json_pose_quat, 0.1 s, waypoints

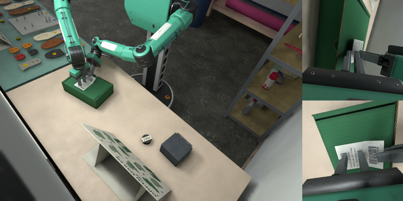R 654 -88 89, 1 -1 -100, -100 -2 -1, 26. L 585 -88 96, 80 32 -51, 53 2 85, 8. Base. Camera 1211 637 987, -58 -27 -76, -53 84 11
{"right": {"position": [0.654, -0.088, 0.089], "rotation": [0.002, 0.715, -0.699, 0.006], "gripper": 0.026}, "left": {"position": [0.585, -0.088, 0.096], "rotation": [0.241, 0.550, 0.671, 0.435], "gripper": 0.008}, "base": [0.000, 0.000, 0.000]}

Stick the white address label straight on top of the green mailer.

{"right": {"position": [0.654, -0.088, 0.083], "rotation": [0.008, 0.715, -0.699, 0.001], "gripper": 0.027}, "left": {"position": [0.574, -0.092, 0.104], "rotation": [0.242, 0.550, 0.671, 0.434], "gripper": 0.009}, "base": [-0.001, 0.000, 0.000]}
